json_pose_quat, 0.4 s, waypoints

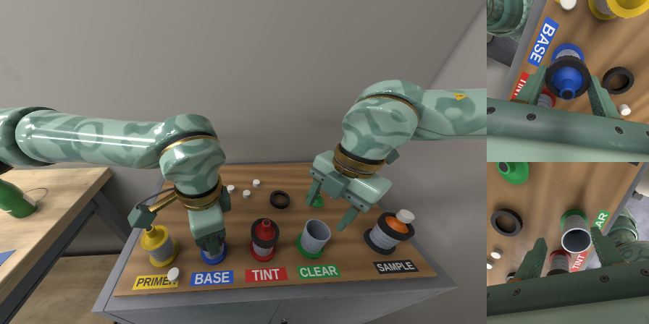R 378 -192 121, -3 7 -100, -86 -51 -1, 63. L 357 54 93, 0 0 -100, 95 30 0, 58. Base. Camera 180 -5 418, 79 -4 -62, -6 -100 0
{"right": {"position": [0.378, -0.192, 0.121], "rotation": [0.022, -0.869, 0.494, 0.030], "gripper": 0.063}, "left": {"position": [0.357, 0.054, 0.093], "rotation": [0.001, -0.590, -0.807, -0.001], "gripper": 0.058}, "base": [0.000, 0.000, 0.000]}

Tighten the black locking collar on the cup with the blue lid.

{"right": {"position": [0.449, -0.247, 0.136], "rotation": [0.021, -0.875, 0.483, 0.040]}, "left": {"position": [0.358, 0.054, 0.091], "rotation": [0.002, -0.871, -0.492, -0.002], "gripper": 0.048}}
